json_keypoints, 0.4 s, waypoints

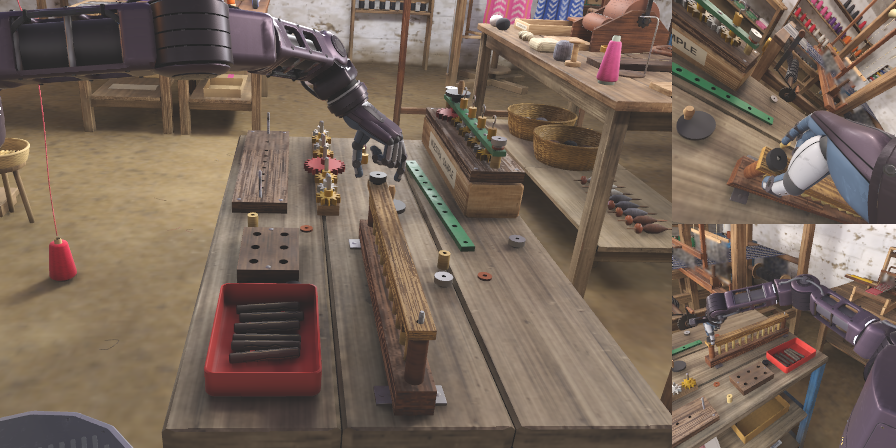R 660 -186 127, 1 0 -100, 84 -54 1, 32, tips 13 9 104, 13 70 106, 5 37 62, -8 34 55, -18 33 50. Base. Camera 218 -1013 482, 37 82 -43, 92 -39 5
{"arm": {"points": [658.7, -186.2, 246.9, 637.8, -172.3, 126.7, 681.6, -200.3, 127.1], "thumb": [12.6, 8.6, 104.4], "index": [13.0, 69.9, 105.6], "middle": [4.8, 36.5, 62.4], "ring": [-8.5, 34.0, 55.2], "little": [-18.0, 32.8, 49.8]}, "base": [0.0, 0.0, 0.000]}

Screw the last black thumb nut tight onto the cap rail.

{"arm": {"points": [605.5, -207.0, 270.0, 583.9, -194.1, 149.9, 629.1, -219.9, 150.2], "thumb": [12.8, 8.5, 104.4], "index": [13.3, 70.1, 105.5], "middle": [5.2, 36.6, 62.2], "ring": [-8.5, 33.7, 54.9], "little": [-17.7, 32.8, 49.9]}, "base": [-0.1, -0.1, 0.000]}
